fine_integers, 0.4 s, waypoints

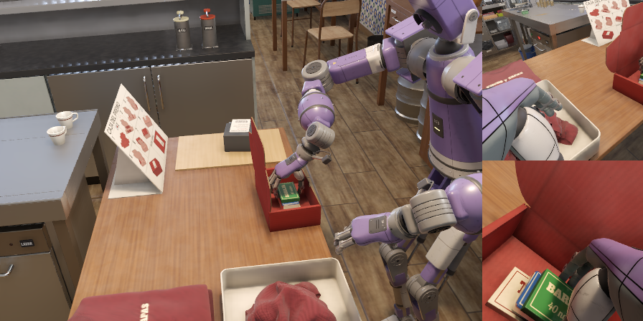R 507 -83 875, -1 -7 -100, 100 -10 0, 61, tips 15 7 124, 21 83 125, 4 83 126, -12 81 121. L 484 384 1038, -19 -38 -91, -90 44 0, 96, tips 15 12 123, 21 -106 124, 4 -106 126, -13 -107 122. Base. Camera 930 1112 1764, -19 -84 -52, -96 26 -6
50736,-8347,87460,22917,20738,-833,6134,1545,674,12438,2101,8295,12545,418,8321,12592,-1235,8105,12129,48449,38395,103805,14527,-23412,3196,9600,1477,1216,12296,2105,-10564,12424,375,-10644,12566,-1298,-10716,12198,0,0,0

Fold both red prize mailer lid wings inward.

50703,-8299,87527,22912,20749,-822,7707,1545,2,12439,2100,9245,12545,415,9246,12498,-1236,9347,12131,48448,38392,103814,14526,-23413,3196,9600,1472,1218,12295,2091,-10479,12458,369,-10665,12563,-1291,-10711,12202,-13,45,-2
